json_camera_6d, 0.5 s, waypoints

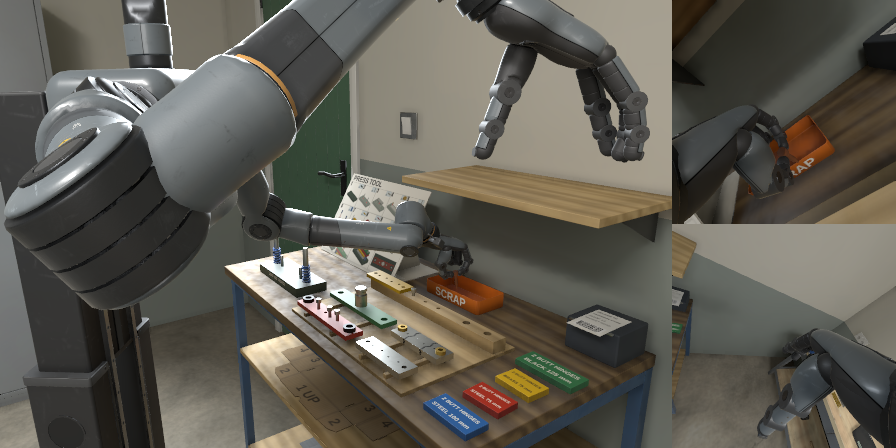R 199 -74 481, 3 96 27, 100 0 -9, 96, tips 17 -13 122, 29 106 123, 6 107 125, -18 107 121. L 310 134 1337, 19 92 35, -83 34 -44, 2, tips 17 -32 107, 25 -56 109, 6 -45 63, -14 -42 56. Base. Camera 590, -3 -96 -27
{"right": {"position": [0.199, -0.074, 0.481], "rotation": [0.088, -0.267, 0.960, 0.996, -0.003, -0.092], "gripper": 0.096, "thumb": [0.017, -0.013, 0.122], "index": [0.029, 0.106, 0.123], "middle": [0.006, 0.107, 0.125], "ring": [-0.018, 0.107, 0.121]}, "left": {"position": [0.310, 0.134, 1.337], "rotation": [0.523, 0.211, -0.826, -0.832, 0.337, -0.441], "gripper": 0.002, "thumb": [0.017, -0.032, 0.107], "index": [0.025, -0.056, 0.109], "middle": [0.006, -0.045, 0.063], "ring": [-0.014, -0.042, 0.056]}, "base": [0.000, 0.000, 0.000]}

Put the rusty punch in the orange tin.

{"right": {"position": [0.199, -0.074, 0.481], "rotation": [0.088, -0.268, 0.959, 0.996, -0.002, -0.092], "gripper": 0.096, "thumb": [0.017, -0.013, 0.122], "index": [0.029, 0.106, 0.124], "middle": [0.006, 0.107, 0.125], "ring": [-0.018, 0.107, 0.121]}, "left": {"position": [0.401, 0.137, 1.354], "rotation": [0.522, 0.213, -0.826, -0.825, 0.370, -0.427], "gripper": 0.000, "thumb": [0.018, -0.038, 0.105], "index": [0.025, -0.050, 0.106], "middle": [0.006, -0.045, 0.063], "ring": [-0.013, -0.042, 0.056]}, "base": [0.000, 0.000, 0.000]}
